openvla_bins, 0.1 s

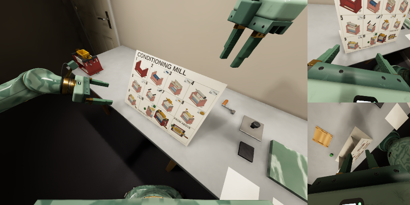R 215 -124 287, -6 66 75, 16 75 -64, 40. L -209 -44 464, 76 11 64, 39 71 -59, 110. Base. Head 0 50. Camera 485, 0 -64 -77

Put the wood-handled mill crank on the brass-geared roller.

135 125 130 128 109 110 93 128 128 128 128 128 128 255 128 128 128 128 128
